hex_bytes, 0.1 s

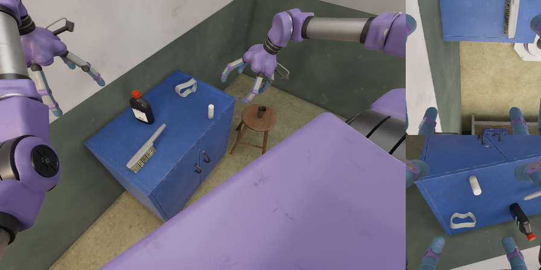R 170 573 660, -36 93 5, -93 -36 -3, 160, tips 0 -92 179, 87 0 179, 0 87 179, -87 0 179. L -441 435 494, 0 100 0, 98 0 18, 195, tips 0 110 179, 110 0 179, 0 -110 179, -110 0 179. Camera 839, 0 82 57, 100 0 0

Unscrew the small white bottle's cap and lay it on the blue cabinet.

80C7CC8B674E7D683A4658008218027DF8008028007DF803820800802801800800800800800000800800800800800800800800800800800800
